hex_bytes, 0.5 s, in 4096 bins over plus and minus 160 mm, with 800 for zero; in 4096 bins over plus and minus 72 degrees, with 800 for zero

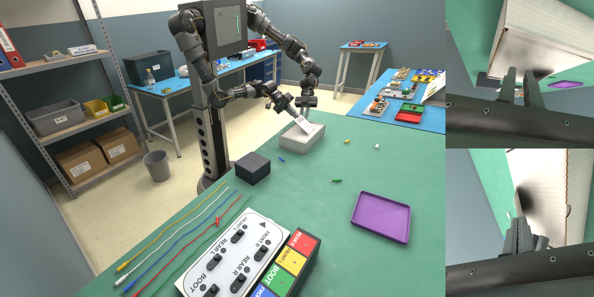R 330 503 1019, 60 58 -55, -42 82 39, 0. L 381 541 1057, -28 72 -64, 86 -11 -51, 14. Base. Camera 645, -6 54 84, 99 11 0

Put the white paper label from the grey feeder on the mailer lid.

806A0989B800800800FCC6C5A189A87677846A4E00800800800
